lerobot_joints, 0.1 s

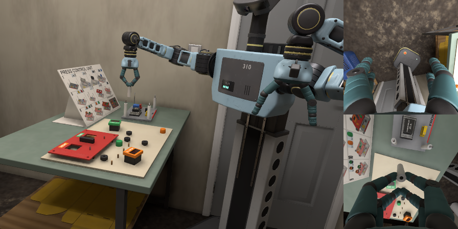R joints 92 105 -78 110 -84 104 36, 320 -507 1015, 0 2 -100, -86 51 1, 10, tips 19 -12 129, 19 14 130, -19 5 127, -19 -5 127. L joints 129 85 -96 133 -63 111 -9, 301 300 1091, 0 0 -100, 48 -88 0, 112, tips 19 66 131, 19 -66 131, -19 -66 131, -19 66 131. Torso joints 670. Base. Camera 894 606 1237, -59 -76 -28, -80 59 9
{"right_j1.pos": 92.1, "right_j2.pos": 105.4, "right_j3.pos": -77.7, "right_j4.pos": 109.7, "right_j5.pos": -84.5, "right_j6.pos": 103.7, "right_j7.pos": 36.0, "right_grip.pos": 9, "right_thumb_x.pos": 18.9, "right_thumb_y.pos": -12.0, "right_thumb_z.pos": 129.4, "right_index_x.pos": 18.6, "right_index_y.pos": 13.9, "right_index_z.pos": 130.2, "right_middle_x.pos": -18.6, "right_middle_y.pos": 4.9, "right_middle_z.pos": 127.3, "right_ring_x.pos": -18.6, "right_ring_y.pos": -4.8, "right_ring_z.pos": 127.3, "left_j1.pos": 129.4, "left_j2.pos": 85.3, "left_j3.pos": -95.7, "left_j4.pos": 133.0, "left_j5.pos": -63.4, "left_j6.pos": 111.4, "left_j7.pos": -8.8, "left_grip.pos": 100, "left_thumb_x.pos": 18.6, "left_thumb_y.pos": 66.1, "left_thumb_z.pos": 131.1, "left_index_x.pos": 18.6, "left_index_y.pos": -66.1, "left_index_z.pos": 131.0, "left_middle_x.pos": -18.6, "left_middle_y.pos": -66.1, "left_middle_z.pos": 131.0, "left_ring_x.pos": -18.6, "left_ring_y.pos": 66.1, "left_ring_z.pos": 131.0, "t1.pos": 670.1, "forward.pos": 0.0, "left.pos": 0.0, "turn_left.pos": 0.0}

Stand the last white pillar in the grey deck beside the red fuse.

{"right_j1.pos": 91.9, "right_j2.pos": 111.4, "right_j3.pos": -77.9, "right_j4.pos": 103.1, "right_j5.pos": -86.7, "right_j6.pos": 104.3, "right_j7.pos": 31.6, "right_grip.pos": 0, "right_thumb_x.pos": 18.8, "right_thumb_y.pos": 11.9, "right_thumb_z.pos": 115.8, "right_index_x.pos": 18.6, "right_index_y.pos": -24.1, "right_index_z.pos": 104.1, "right_middle_x.pos": -18.6, "right_middle_y.pos": -22.6, "right_middle_z.pos": 107.5, "right_ring_x.pos": -18.6, "right_ring_y.pos": 22.5, "right_ring_z.pos": 106.9, "left_j1.pos": 129.4, "left_j2.pos": 85.2, "left_j3.pos": -95.7, "left_j4.pos": 132.9, "left_j5.pos": -63.4, "left_j6.pos": 111.4, "left_j7.pos": -8.8, "left_grip.pos": 100, "left_thumb_x.pos": 18.6, "left_thumb_y.pos": 66.1, "left_thumb_z.pos": 131.0, "left_index_x.pos": 18.6, "left_index_y.pos": -66.1, "left_index_z.pos": 131.0, "left_middle_x.pos": -18.6, "left_middle_y.pos": -66.1, "left_middle_z.pos": 131.0, "left_ring_x.pos": -18.6, "left_ring_y.pos": 66.1, "left_ring_z.pos": 131.0, "t1.pos": 670.0, "forward.pos": 0.0, "left.pos": 0.0, "turn_left.pos": 0.0}
